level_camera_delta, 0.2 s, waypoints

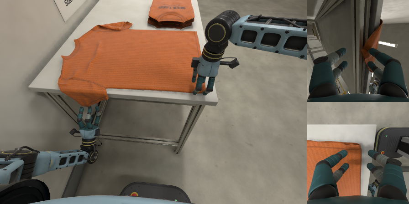R 178 405 365, 0 100 0, -9 0 -100, 46, tips 19 -31 131, 19 31 131, -19 31 131, -19 -31 131. L -293 547 348, 7 -64 76, -6 -77 -64, 50, tips 19 33 131, 19 -33 131, -19 -33 131, -19 33 131. Base. Head 6 54. Camera 1241, 0 81 58, 100 0 0

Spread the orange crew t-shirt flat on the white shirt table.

R500509500500500500501t500500500i500500500m500501500r500499500 L501473502506500500501t500500500i500500500m500501500r500500500 B500500500
